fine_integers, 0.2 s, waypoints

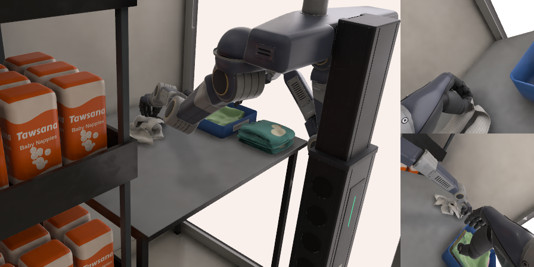R 405 -152 974, 34 15 -93, 84 39 37, 49, tips 15 15 124, 21 78 126, 4 79 126, -13 79 122, -27 82 110. L 721 -71 820, 29 -12 -95, -88 35 -31, 0, tips 15 -47 121, 21 -54 125, 4 -52 124, -13 -50 122, -28 -52 110. Base. Camera -556 1014 1560, 61 -66 -44, -71 -70 6
40515,-15161,97361,15619,24425,4652,4891,1465,1482,12429,2131,7822,12566,376,7923,12585,-1264,7901,12179,-2742,8161,10966,72085,-7085,82031,-16537,24313,-3876,0,1473,-4683,12143,2135,-5440,12485,445,-5164,12387,-1256,-4965,12157,-2800,-5175,10962,0,0,0

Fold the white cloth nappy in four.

40508,-15159,97359,15619,24431,4643,4893,1477,1463,12429,2127,7781,12567,379,7928,12581,-1261,7847,12183,-2751,8090,10962,72087,-7181,81949,-16538,24365,-3752,0,1523,-3832,12345,2085,-5647,12491,444,-5720,12495,-1256,-5728,12155,-2800,-5930,10962,0,-1,-2
